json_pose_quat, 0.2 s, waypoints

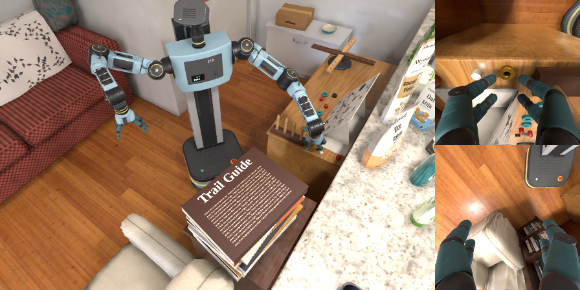R 322 -427 991, 0 0 -100, 0 100 0, 112, tips 19 -66 131, 19 66 131, -19 66 131, -19 -66 131. L 504 479 715, -20 26 -94, -80 -60 0, 35, tips 19 25 131, 19 -26 131, -19 -26 131, -19 26 131. Base. Camera 1341 -227 1972, -62 13 -77, 29 95 -8
{"right": {"position": [0.322, -0.427, 0.991], "rotation": [0.001, 0.000, -1.000, 0.000], "gripper": 0.112, "thumb": [0.019, -0.066, 0.131], "index": [0.019, 0.066, 0.131], "middle": [-0.019, 0.066, 0.131], "ring": [-0.019, -0.066, 0.131]}, "left": {"position": [0.504, 0.479, 0.715], "rotation": [0.074, -0.882, 0.440, 0.150], "gripper": 0.035, "thumb": [0.019, 0.025, 0.131], "index": [0.019, -0.026, 0.131], "middle": [-0.019, -0.026, 0.131], "ring": [-0.019, 0.026, 0.131]}, "base": [0.000, 0.000, 0.000]}

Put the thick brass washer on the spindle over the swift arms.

{"left": {"position": [0.504, 0.479, 0.710], "thumb": [0.019, 0.026, 0.131]}}
